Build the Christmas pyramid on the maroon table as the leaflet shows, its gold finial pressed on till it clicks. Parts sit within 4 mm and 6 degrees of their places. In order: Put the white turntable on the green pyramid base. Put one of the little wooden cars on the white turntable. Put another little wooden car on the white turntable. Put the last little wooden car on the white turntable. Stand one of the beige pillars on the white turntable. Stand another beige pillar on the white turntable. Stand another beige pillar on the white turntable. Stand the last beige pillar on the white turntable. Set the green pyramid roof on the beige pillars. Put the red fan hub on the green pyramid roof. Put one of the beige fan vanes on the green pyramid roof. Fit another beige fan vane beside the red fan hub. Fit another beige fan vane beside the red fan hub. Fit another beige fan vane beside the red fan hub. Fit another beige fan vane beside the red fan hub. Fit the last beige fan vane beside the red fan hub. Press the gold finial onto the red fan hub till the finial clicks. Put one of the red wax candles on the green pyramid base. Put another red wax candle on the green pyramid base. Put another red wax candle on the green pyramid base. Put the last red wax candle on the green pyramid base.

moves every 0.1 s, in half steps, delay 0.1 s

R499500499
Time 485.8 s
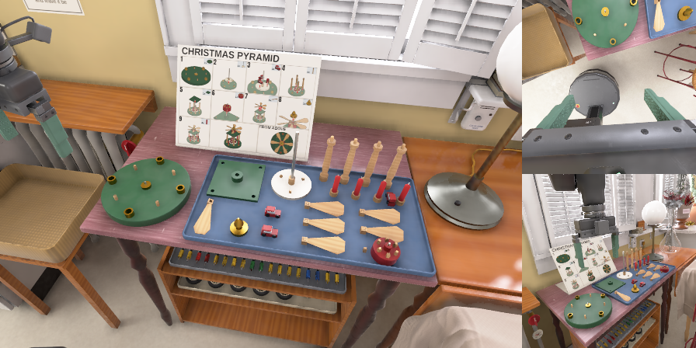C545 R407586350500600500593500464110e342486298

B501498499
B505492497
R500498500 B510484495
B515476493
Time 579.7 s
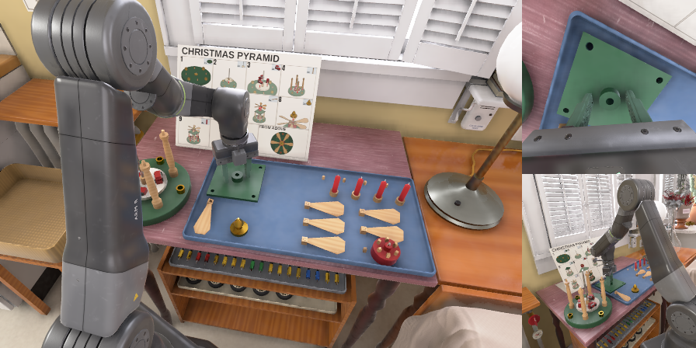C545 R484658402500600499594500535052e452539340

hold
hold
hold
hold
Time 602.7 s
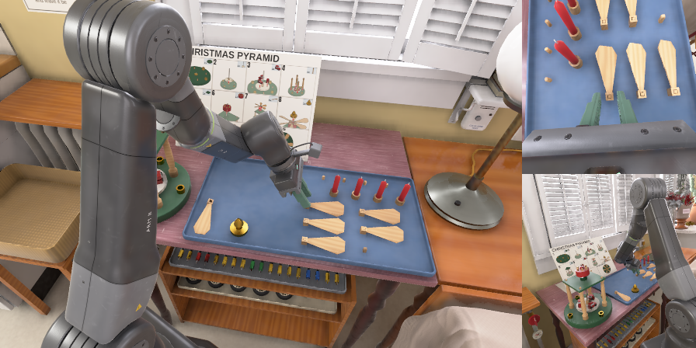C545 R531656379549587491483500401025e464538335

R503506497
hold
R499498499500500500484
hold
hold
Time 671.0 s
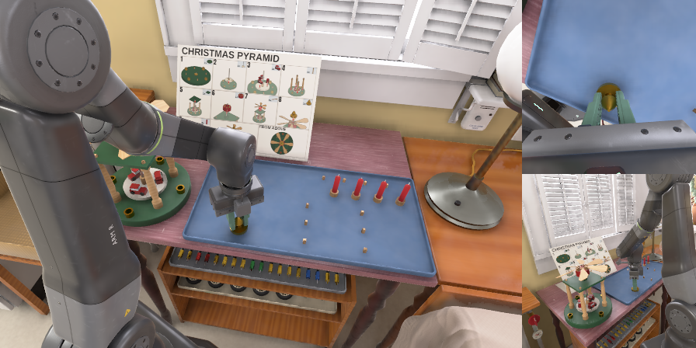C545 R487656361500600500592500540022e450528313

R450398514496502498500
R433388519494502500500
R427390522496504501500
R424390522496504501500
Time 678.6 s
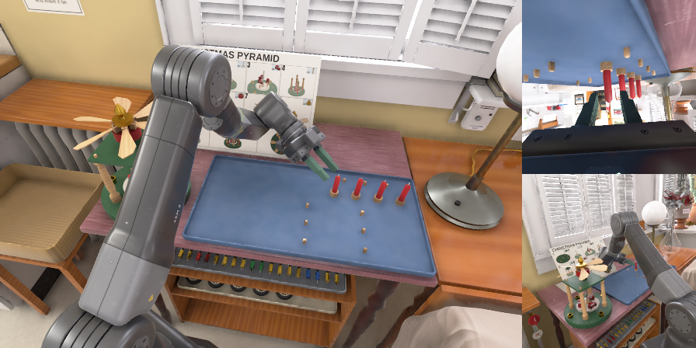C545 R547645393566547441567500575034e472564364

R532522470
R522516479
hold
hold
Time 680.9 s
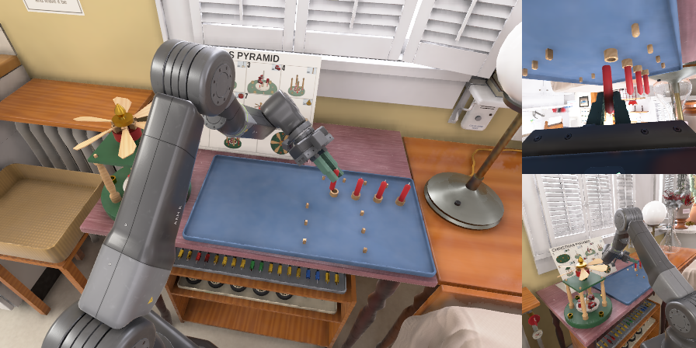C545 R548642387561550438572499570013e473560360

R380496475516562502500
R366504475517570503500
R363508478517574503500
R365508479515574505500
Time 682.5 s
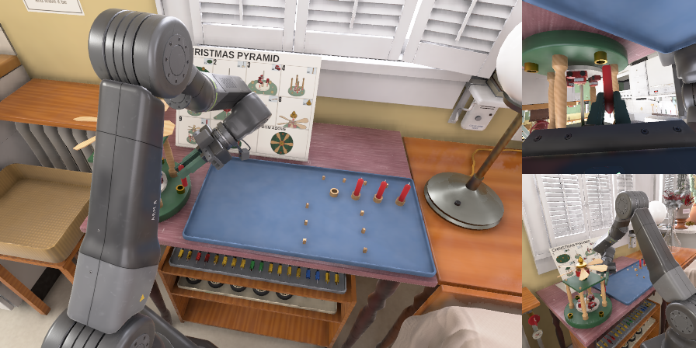C545 R448638387421547461545500410013e461546349

R489504500
hold
hold
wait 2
R501502499499500499500
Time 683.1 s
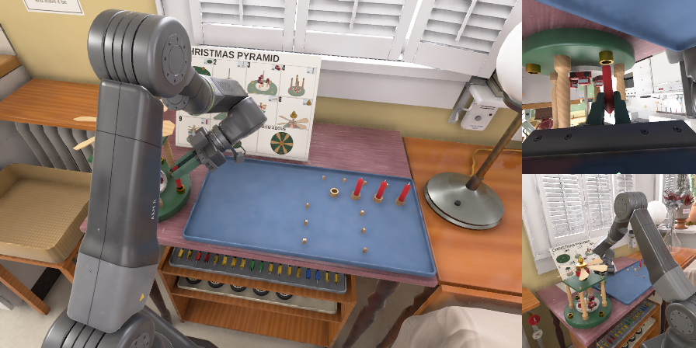C545 R445639387420546462543501410013e460546350

R503504500
R503506500
R501508499
R500508497
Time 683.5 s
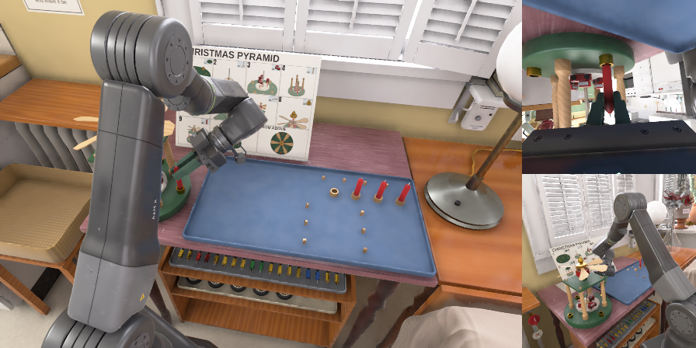C545 R446640387420546462543500410013e460547351

R500508497
R501510499
R500510500
R500508500
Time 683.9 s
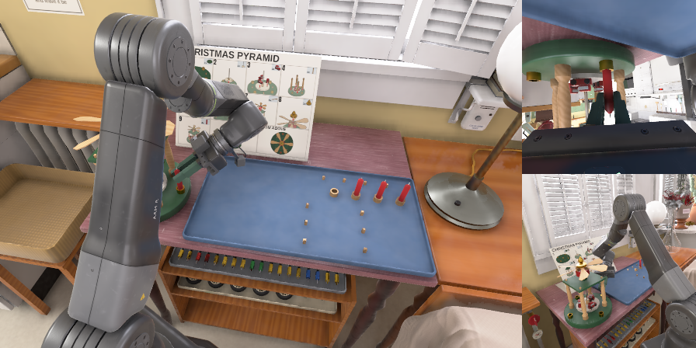C545 R446643387420546462543500409013e461548352

R500506497
R500504497
hold
hold
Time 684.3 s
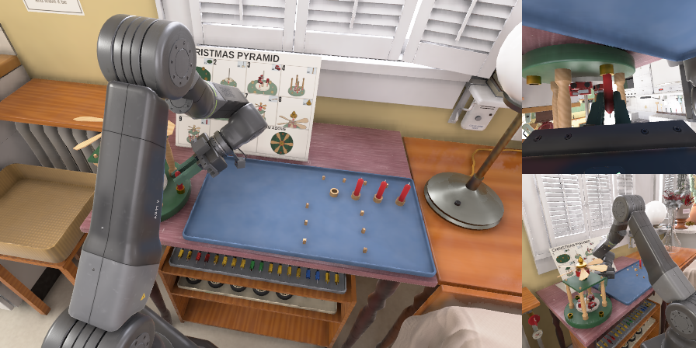C545 R446644387420546462543500410013e461549353

hold
R500498500500500500509
hold
hold
R500500497
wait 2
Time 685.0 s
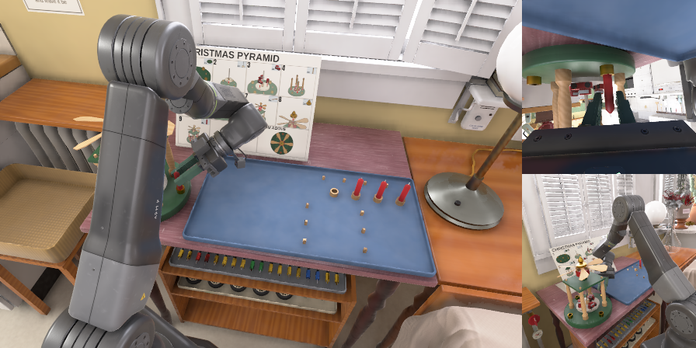C545 R446644387420546462543500410022e461549353

R511492503
R528482512
R551484510504490496500
R572498501510476488500
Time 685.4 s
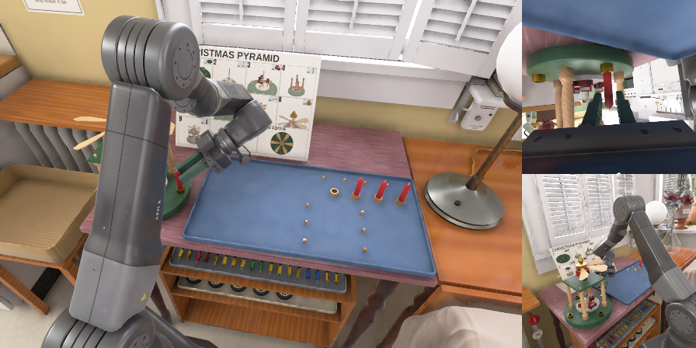C545 R450642389420547462543500410022e462549353

R590516487516460482500
R603530477518444478500
R611532475515432478512
R614524478509426480500
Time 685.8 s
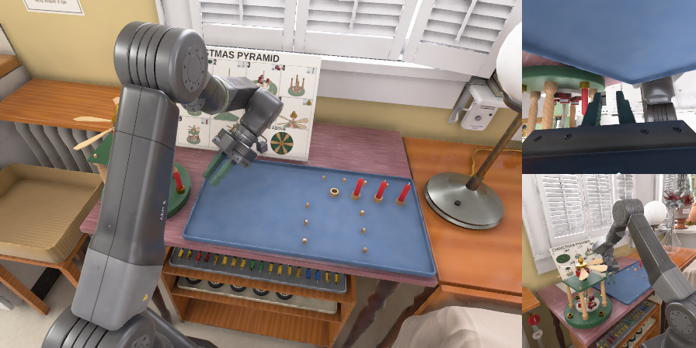C545 R470646386443561445570501429022e464552356

R616516484502424484500
R622506492495422489500
R624498501489422491500
R627492506483424491500
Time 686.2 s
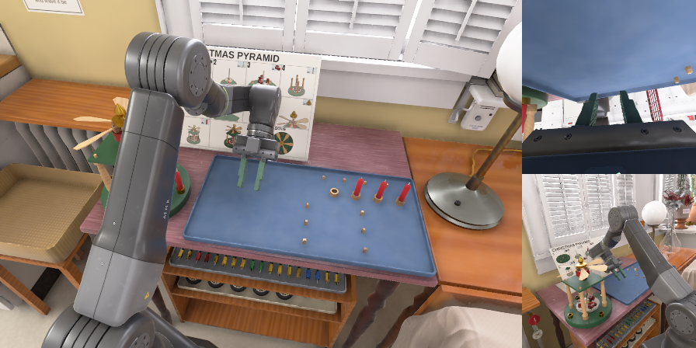C545 R496649384486565425597494477034e464558362

R631486514480424494500
R634484517479424495500
R635484521476426495500
R635484524475426494500
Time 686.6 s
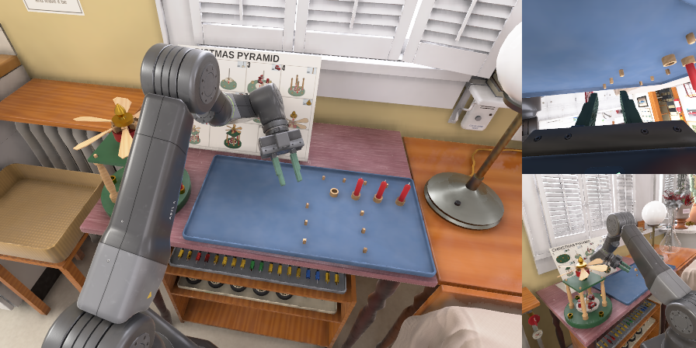C545 R524646387531553421594491532034e467564367

R635486524476428495500
R632488521477430497500
R613496512482446498500
R579506494490468498500
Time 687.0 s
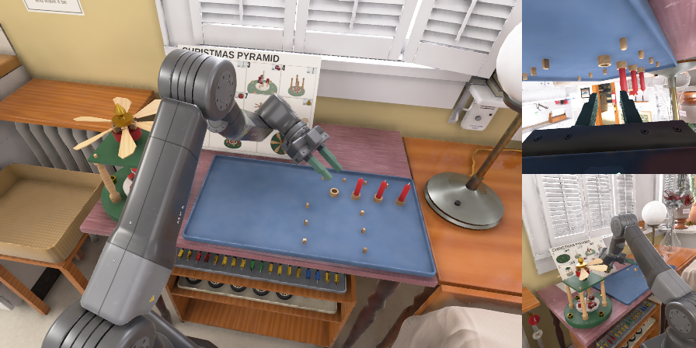C545 R552643392568540439567498574034e474566366

R544510486496486498500
R519504491
hold
hold
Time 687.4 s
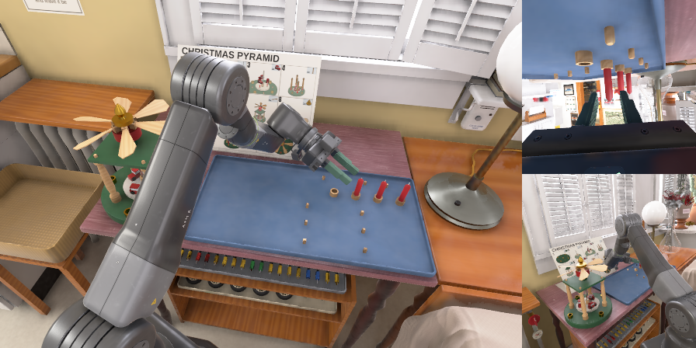C545 R561645391574537444560500580034e479567364

hold
R504504493501498501500
R513508485
R526514475501500501500
R533516474
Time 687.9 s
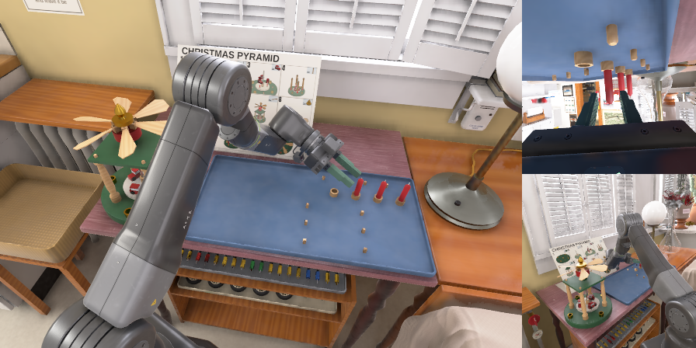C545 R563646389574538445560500580034e480566363

R523512481
hold
hold
R499498499500500500476
hold
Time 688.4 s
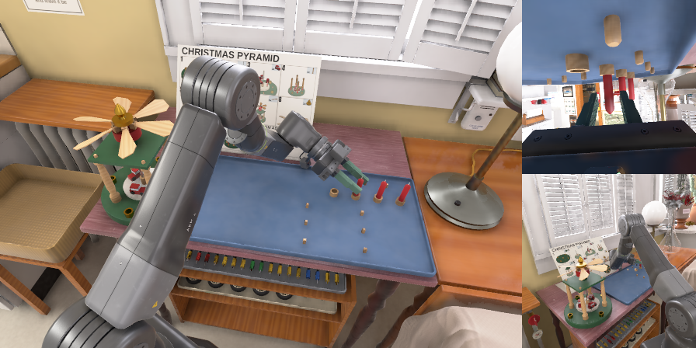C545 R567649386574539445560500580034e483567362

hold
hold
hold
hold
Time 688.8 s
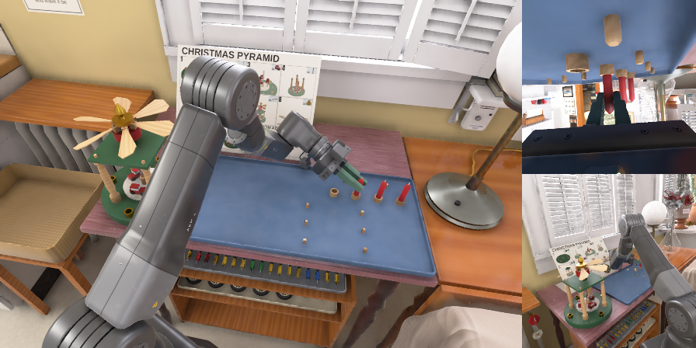C545 R567649386574539445560500580013e483567362

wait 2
R499476499
R493456498503502500500
R465454500508514500500
R429466504514530503500
R394480510521546505500
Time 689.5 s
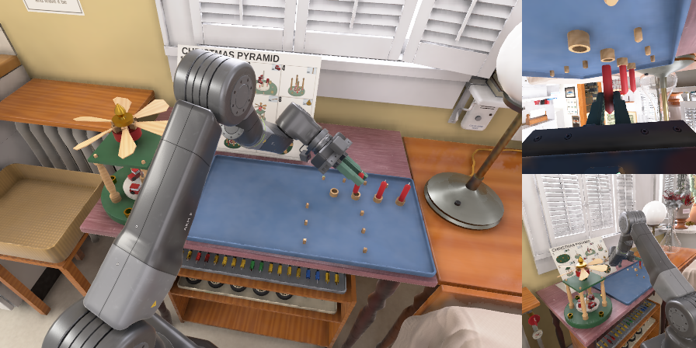C545 R564642386571540443563498577013e480564360

R368494509525558506500
R357506511525562506500
R355512516527564508500
R355514518527564508500
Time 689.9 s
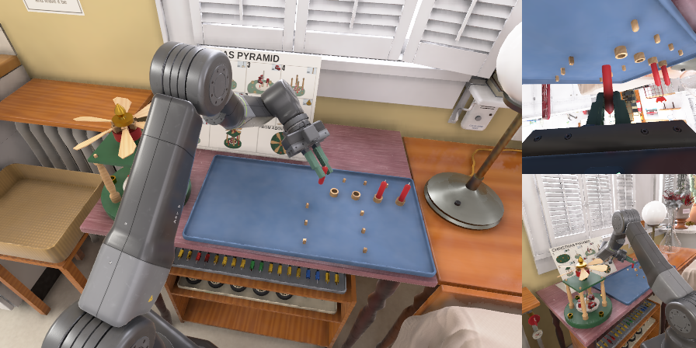C545 R538640388545554428588490547013e471562363

R355514518527566508500
R354512523525566509500
R355510527524566511500
R358506533519568512500
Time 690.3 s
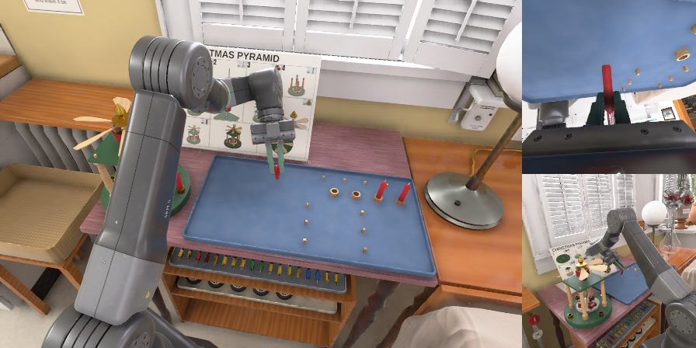C545 R511643392512568427599490506013e464559363

R357500538515570513500
R359492545509570516500
R361484551502570520500
R365482556495566524500
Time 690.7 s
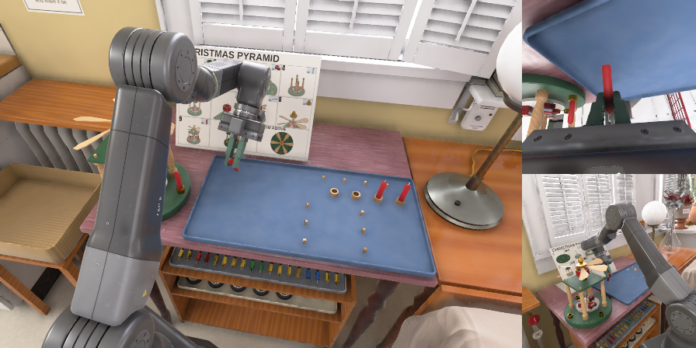C545 R481644399473576441591500458013e459555361

R368480558487562526500
R368478556478556532500
R370478551472550535500
R380482539471542533500
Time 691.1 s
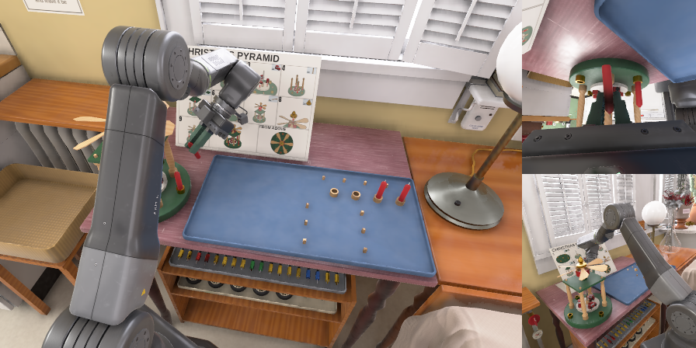C545 R448640413433561459557508418013e457556362

R396488521474532530500
R432502495482520522500
R465512478491510511500
R489510480
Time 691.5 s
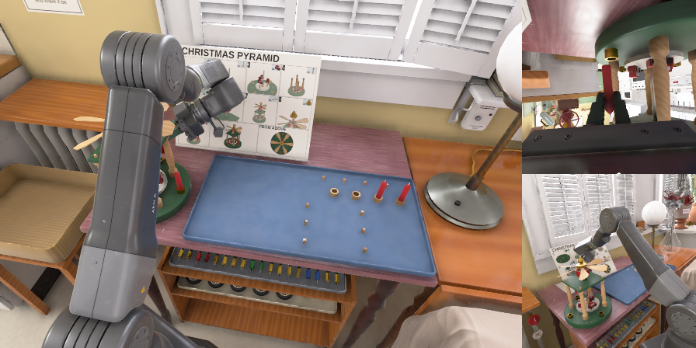C545 R427638418414539467536501407013e454558365

hold
hold
hold
hold
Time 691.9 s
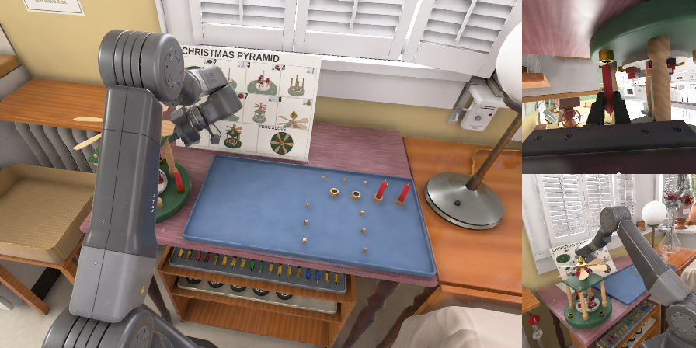C545 R425639416413537468535501406013e454558364

hold
R500500497
R500504497
R502508496500500497500
R500508497
R500506497
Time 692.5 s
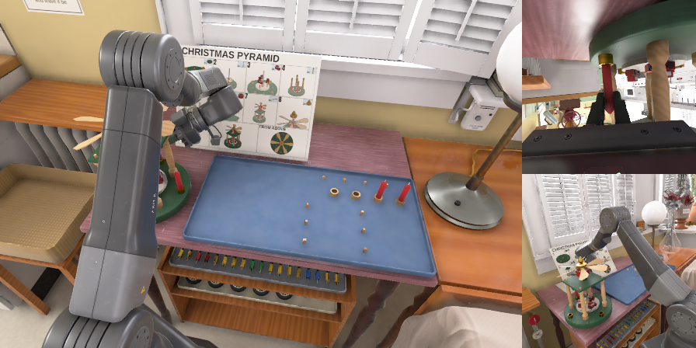C545 R425640415413538468535500406013e454558365

R500508497
R500508497
R500508497
R500508497
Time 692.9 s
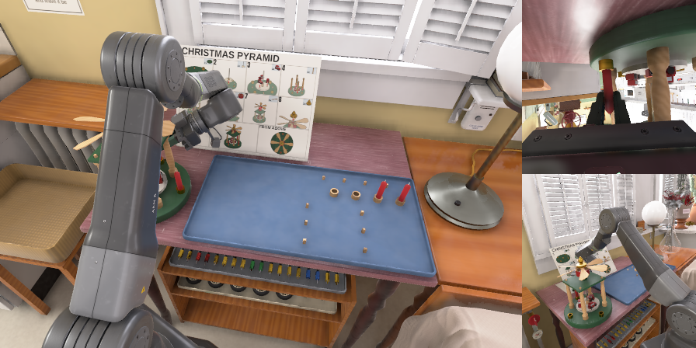C545 R425643415413538468535500406013e454559365

R501508499
hold
R500502497
R500500497
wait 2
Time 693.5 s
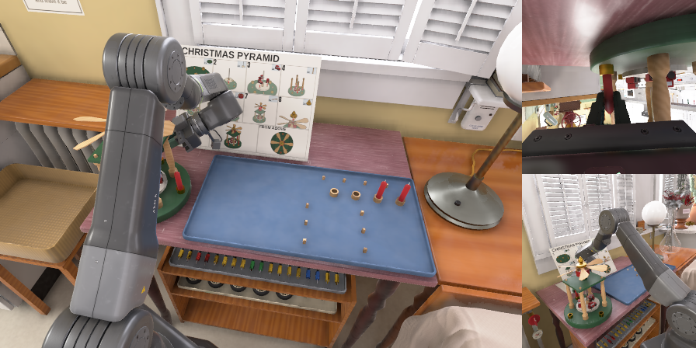C545 R425644415413538468535501406013e454560366

R500500497500500500509
hold
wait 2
R510494502
R529486508
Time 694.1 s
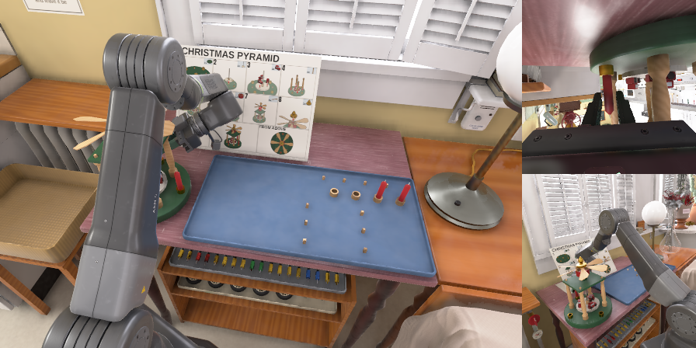C545 R425644415413538468535500406022e454560366

R555486509504496496500
R578496498512488489500
R597510477519476482500
R610526456525464474500
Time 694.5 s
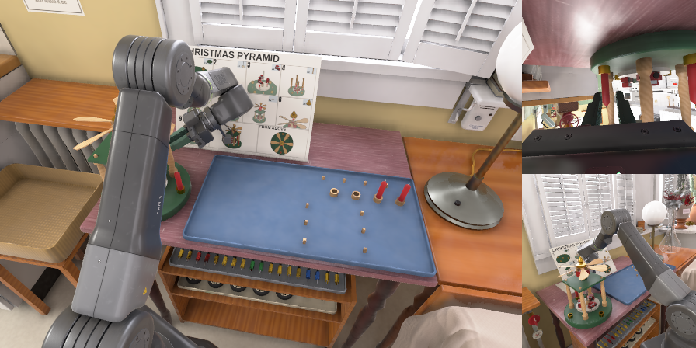C545 R436643417416543466538503408022e458560366

R619532445528452471500
R623530441523444472500
R628524443518436475512
R632516447512432478500
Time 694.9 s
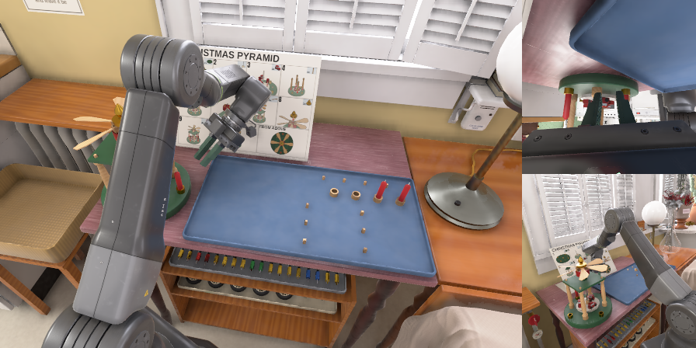C545 R461649406439564453567508426022e462560364

R634508453505428482500
R636500460499428484500
R638494469493428487500
R639488476488428490500
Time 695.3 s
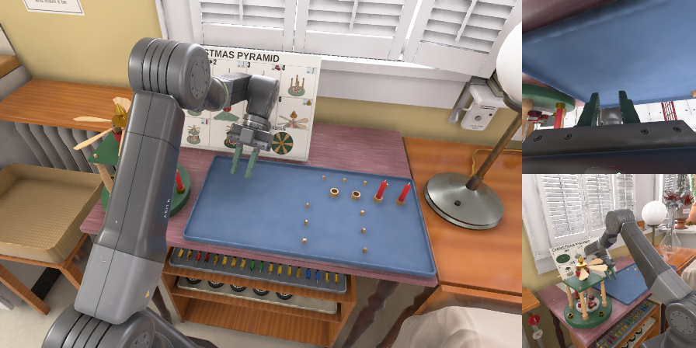C545 R486651398473572437593502462030e464561365

R639484479483430491500
R639482481483430491500
R640480486483430491500
R639480490482432492500
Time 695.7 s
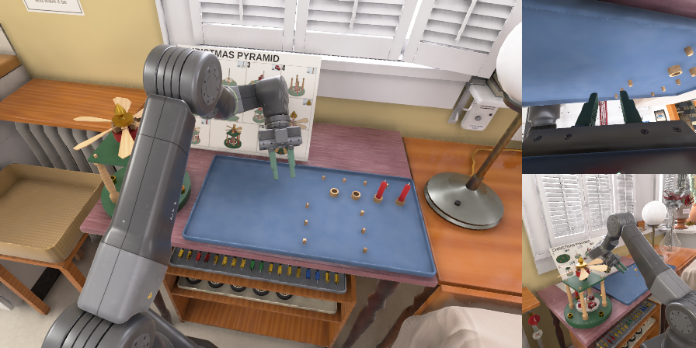C545 R520648392518565427598494519034e468565367

R639482493482432492500
R637482494482434492500
R635484494482436492500
R630488492483442494500
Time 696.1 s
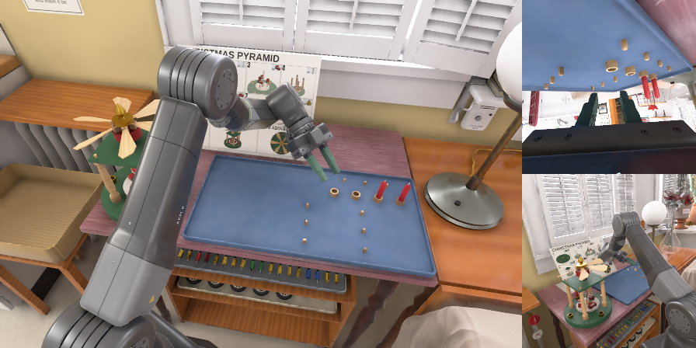C545 R550644391555554436578495563034e475564363

R606498487487456495500
R574510482494474497500
R541512486499488499500
R517506492
